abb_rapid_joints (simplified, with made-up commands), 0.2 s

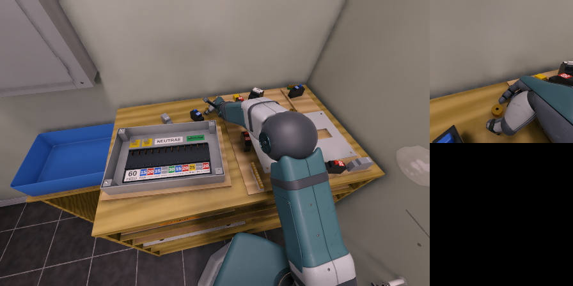R joints -45 45 84 -4 57, 571 556 14, -3 69 -73, 100 4 0, 27, tips 16 17 124, 15 74 125, 7 44 73. Torso joints 473. Base. Head 29 53. Camera 5 209 597, 53 29 -79, 48 -88 0
MoveAbsJ [-44.7,45.4,83.6,-3.8,57.4], v10, fine, tool0;
g_MoveTo 27.3;
Set_thumb [16.0,16.8,124.5];
Set_index [15.4,74.3,125.3];
Set_middle [6.6,43.7,73.2];
Set_torso [472.9];
Set_base [0.0,0.0,0.0];
Set_head [28.7,52.5];

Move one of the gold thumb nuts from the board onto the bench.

MoveAbsJ [-44.7,45.4,83.6,-3.9,57.4], v10, fine, tool0;
g_MoveTo 24.6;
Set_thumb [14.2,19.6,123.8];
Set_index [15.4,71.5,124.8];
Set_middle [6.6,43.7,73.5];
